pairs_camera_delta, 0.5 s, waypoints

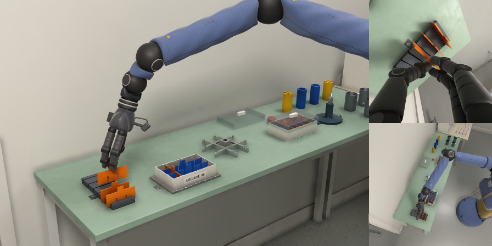R -230 125 1532, -29 95 7, -14 3 -99, 0, tips 0 -8 175, 15 8 178, -15 6 177. Base. Camera 794, -1 -93 -37

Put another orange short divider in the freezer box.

position x=+90 y=-51 z=+26 rotation rx=-0.6 ry=+28.9 rz=+11.4 grip=+1 thumb thumb_x=+0 thumb_y=+4 thumb_z=-2 index index_x=+0 index_y=-4 index_z=-1 middle middle_x=+0 middle_y=-2 middle_z=-1 | base forward=-1 left=+1 turn_left=+0.0
